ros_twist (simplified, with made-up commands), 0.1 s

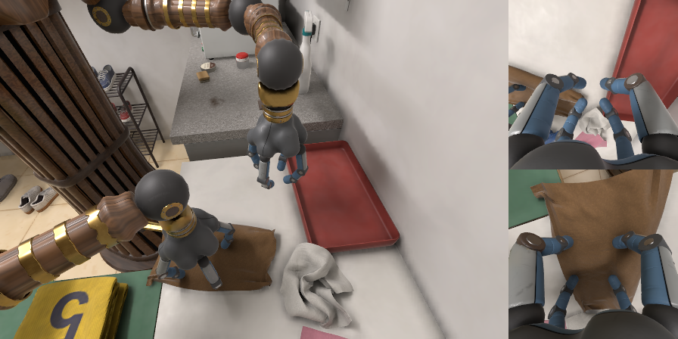R 606 -275 840, 0 4 -100, 59 81 3, 103, tips 0 -62 179, 60 0 179, 0 60 179, -61 0 179. L 728 -49 957, 0 -1 -100, 18 98 -1, 43, tips 0 31 179, 32 0 179, 0 -31 179, -32 0 179. Base. Camera 834 -444 1419, -26 62 -74, 94 33 -5

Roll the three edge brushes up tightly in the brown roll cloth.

right_twist: {linear: {x: 0.000, y: 0.000, z: 0.000}, angular: {x: 0.00, y: 0.00, z: 0.00}}
right_gripper: {position: 0.107}
right_thumb: {thumb_x: 0.000, thumb_y: 0.000, thumb_z: 0.000}
right_index: {index_x: 0.000, index_y: 0.000, index_z: 0.000}
right_middle: {middle_x: 0.000, middle_y: 0.000, middle_z: 0.000}
right_ring: {ring_x: 0.000, ring_y: 0.000, ring_z: 0.000}
left_twist: {linear: {x: 0.000, y: 0.000, z: 0.000}, angular: {x: 0.00, y: 0.00, z: 0.00}}
left_gripper: {position: 0.043}
left_thumb: {thumb_x: 0.000, thumb_y: 0.000, thumb_z: 0.000}
left_index: {index_x: 0.000, index_y: 0.000, index_z: 0.000}
left_middle: {middle_x: 0.000, middle_y: 0.000, middle_z: 0.000}
left_ring: {ring_x: 0.000, ring_y: 0.000, ring_z: 0.000}
cmd_vel: {linear: {x: 0.000, y: 0.000}, angular: {z: 0.00}}
